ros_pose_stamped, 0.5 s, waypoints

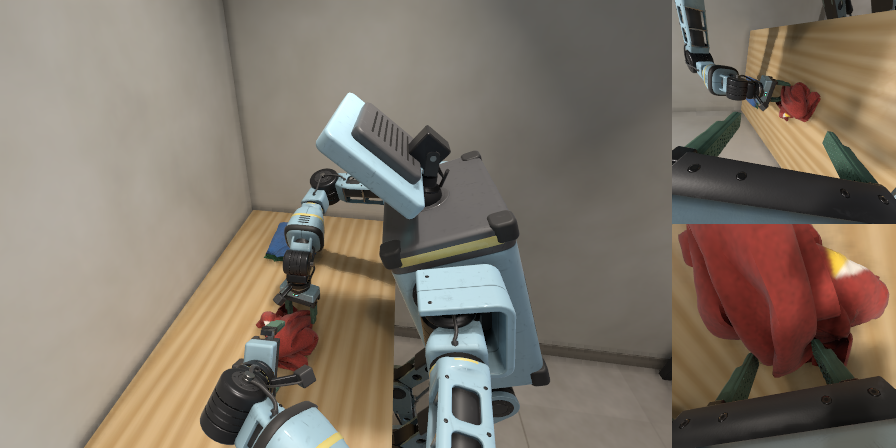R 410 -44 823, -1 0 -100, 97 -26 -1, 71. L 374 287 1068, 1 -82 -58, -1 58 -82, 110. Base. Camera 201 704 1650, 12 -84 -54, -99 -14 1
right_pose: {position: {x: 0.4104, y: -0.0439, z: 0.8234}, orientation: {x: -0.793, y: -0.609, z: 0.002, w: 0.003}}
right_gripper: {position: 0.0710}
left_pose: {position: {x: 0.3745, y: 0.2866, z: 1.0682}, orientation: {x: -0.006, y: 0.889, z: -0.459, w: 0.003}}
left_gripper: {position: 0.1100}
base: {forward: 0.0000, left: 0.0000, turn_left: 0.000}

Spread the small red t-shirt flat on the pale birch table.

right_pose: {position: {x: 0.4107, y: -0.0437, z: 0.8234}, orientation: {x: -0.793, y: -0.609, z: 0.003, w: 0.004}}
right_gripper: {position: 0.0610}
left_pose: {position: {x: 0.3745, y: 0.2867, z: 1.0681}, orientation: {x: -0.006, y: 0.889, z: -0.459, w: 0.003}}
base: {forward: -0.0001, left: 0.0001, turn_left: 0.000}
